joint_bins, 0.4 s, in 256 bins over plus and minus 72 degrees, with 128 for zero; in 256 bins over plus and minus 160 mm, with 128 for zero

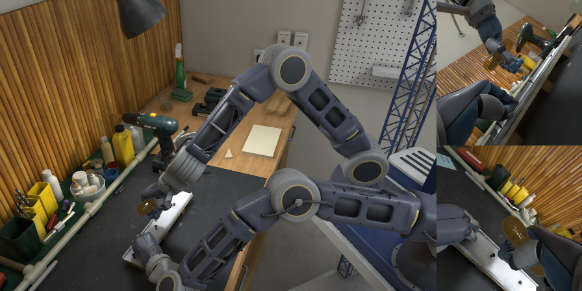R joints 28 36 23 102 -73 32 100, 759 -289 85, 4 8 -100, 64 -77 -3, 0, tips 17 35 102, 19 46 105, 3 37 103, -9 38 101. L joints -32 73 -30 66 125 77 -129, 811 -242 34, 15 -66 -74, -16 72 -68, 0, tips 12 -41 102, 18 -44 106, 4 -43 106, -10 -38 102. Torso joints 527. Camera 866 375 787, -33 -74 -59, -91 42 -1

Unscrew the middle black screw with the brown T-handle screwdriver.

109 145 120 93 163 188 173 0 128 128 128 128 128 128 128 128 128 128 128 128 128 128 128 128 128 128 128 0 128 128 128 128 128 128 128 128 128 128 128 128 128
